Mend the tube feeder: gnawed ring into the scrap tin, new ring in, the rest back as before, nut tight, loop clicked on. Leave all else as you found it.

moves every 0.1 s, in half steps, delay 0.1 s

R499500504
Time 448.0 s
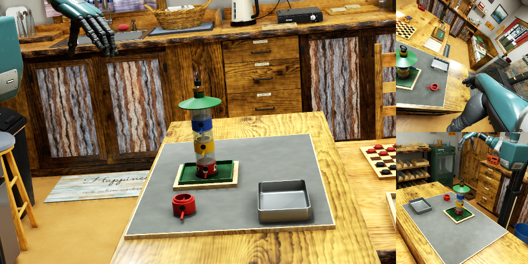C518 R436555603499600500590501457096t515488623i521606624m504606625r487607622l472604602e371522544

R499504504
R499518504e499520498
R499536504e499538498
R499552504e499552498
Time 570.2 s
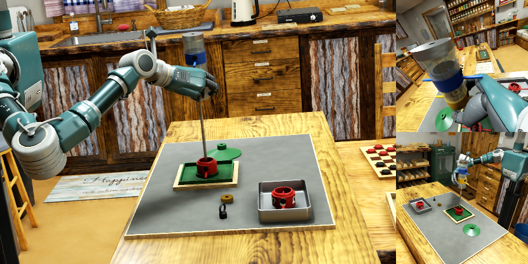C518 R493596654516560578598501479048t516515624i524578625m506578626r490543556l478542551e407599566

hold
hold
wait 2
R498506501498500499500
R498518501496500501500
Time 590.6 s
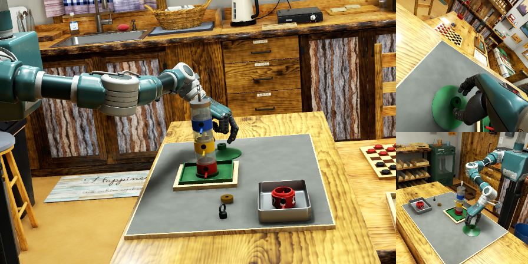C518 R504645698500600500597500476037t515521624i523573626m506573625r490540566l478539559e443587629

hold
R498510501
R498520501t500504500i500496500m500497500
R498526501t500506500i500494500m500492500
R498520501i500494500m500495500
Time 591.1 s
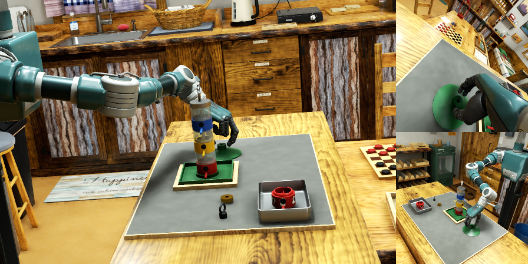C518 R504648698499600500597501476034t515523624i523571626m506572625r490540566l478539559e443588629

R498512501500500500500t500505500i500494500m500495500
Rt500504500i500495500m500496500
Rt500501500i500499500m500499500
Rt500505499i500497499m500498499r500500499
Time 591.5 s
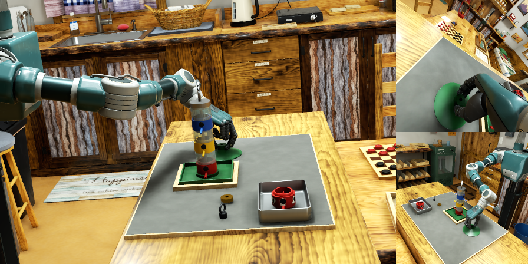C518 R504650698499600500597501476023t515527625i524565626m506565625r490540566l478539559e442590629

Rt501511497i499495498m500496498r500500497l501501498
Rt501514496i499493498m500495498l501501497
Ri499493498r500500497
Rt501513496i499491498m500494498r500500497l501500498
Rr500500497l500500498
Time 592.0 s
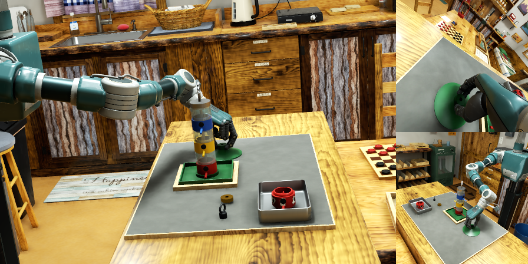C518 R504650698499600500597501476020t515529624i524565625m506564625r490540562l479539556e442590629

Rt501511497i499492498m500495498r500500497l500500498
Rt501509498i499494498m500497499r500500497l500500498
R498490501l500501498
R498472499r500501498l500501498
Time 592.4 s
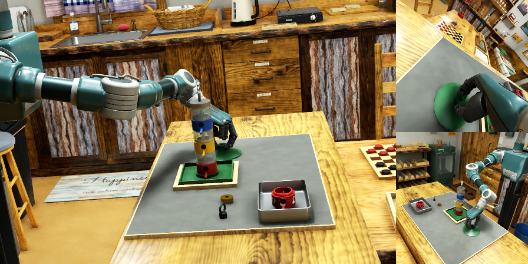C518 R504650698499600500597501476020t515529624i524564625m506564625r490540559l479540553e442589629

R497446495r500501498
R495420488500496500500
R493402479500492500500r499501499l500501499e507460467
R493392473500490500500t501511497i499493498m500496499
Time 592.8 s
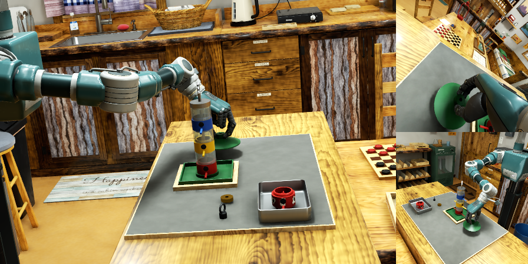C518 R504639697499600500597501477020t515529624i524564625m506564625r490541557l478541552e443585627

R489390470499490502500t502513497r499501499
R489388470499488502500t502514496i499492498m500495498r500501499
R489388470500488500500r500502499
R490390468500488500500
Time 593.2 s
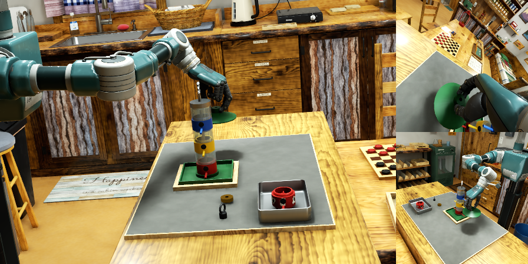C518 R502614690499600500599501486020t516529624i524564626m507564625r490542556l478542551e444571616

R488390468500490500500
R490390468500490500500e493452473
R489392466500488500500
R488394459498486501500
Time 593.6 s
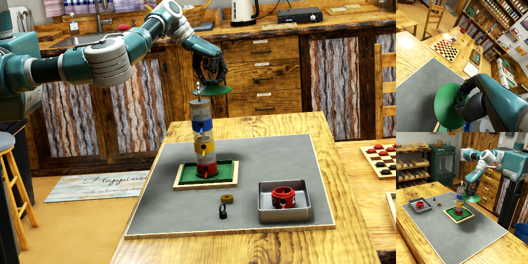C518 R500592683499600500600501494020t516529624i524565626m507564625r490543556l478542551e442561609

R484402446498486499500
R481412435500486500500
R476438419500486500500
R474470406500486500500
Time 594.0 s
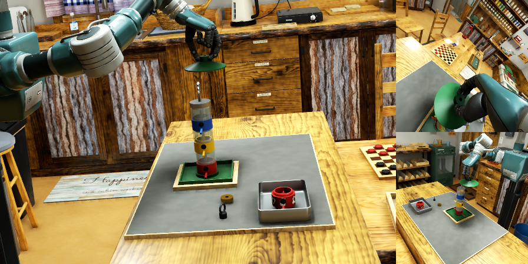C518 R497574669499600500600501504020t516529624i524565626m507564625r490543556l478542551e437554598

R475508410500488500500
R480538430499492502500
R486548461499496502500
R493544488t501511497m499496499
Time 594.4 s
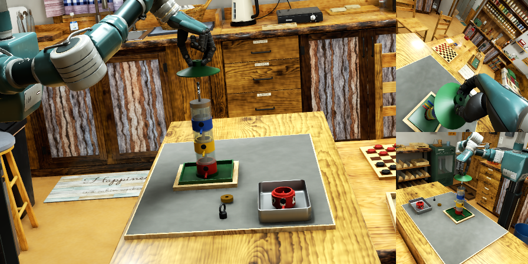C518 R493578655499600500600501510020t516529624i524565626m507564625r490543556l478542551e431557585

R496528501t501509498i499493498m500497499
Rm500497499
hold
hold
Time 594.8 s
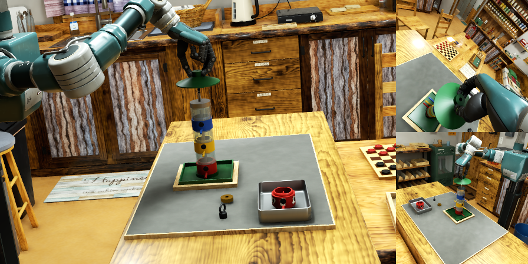C518 R493583654499600500600501510020t516529624i524564625m506564625r490543556l478542551e430561582

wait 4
R498500506
hold
hold
hold
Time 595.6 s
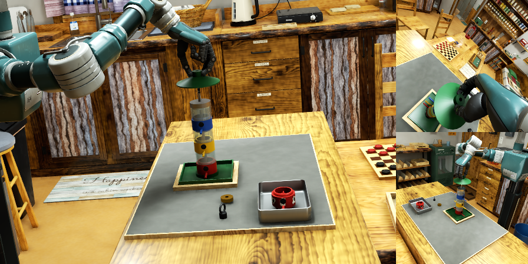C518 R493583654499600500600501510020t516529624i524564625m506564625r490543556l478542551e430561582

R498506501499500498500
R496516501
R495530503
R497540503498500499500
